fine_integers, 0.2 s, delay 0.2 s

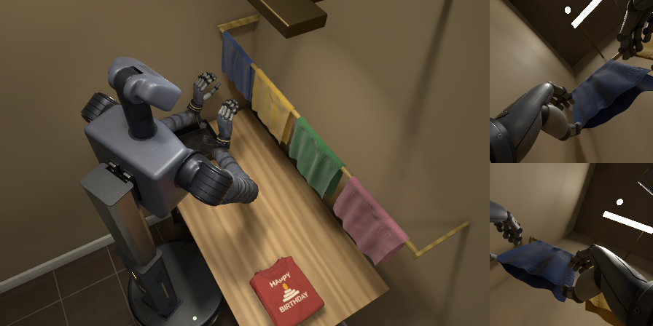R 553 56 1146, 93 2 36, -35 21 91, 39, tips 15 20 124, 21 74 125, 4 74 125, -12 75 122, -28 76 109. L 624 211 1141, 84 -34 42, 40 -12 -91, 41, tips 15 -19 124, 21 -75 125, 4 -75 125, -12 -75 121, -27 -78 109. Base. Camera -346 -604 2248, 50 32 -81, 59 -81 4
55273,5591,114551,7962,10228,11889,3854,1488,2025,12430,2091,7357,12544,408,7401,12512,-1229,7454,12173,-2764,7604,10925,62419,21115,114111,-7132,10999,-16752,4086,1476,-1911,12416,2117,-7500,12547,419,-7495,12517,-1226,-7533,12135,-2738,-7759,10909,0,0,0

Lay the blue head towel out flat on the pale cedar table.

57591,5001,115691,7535,9788,11713,4293,1494,1867,12430,2093,7599,12545,409,7537,12511,-1230,7677,12173,-2762,7787,10924,64615,19664,115285,-7076,10824,-16779,4803,1473,-1554,12417,2118,-7867,12547,418,-7859,12518,-1226,-7893,12135,-2742,-8106,10910,7,0,0
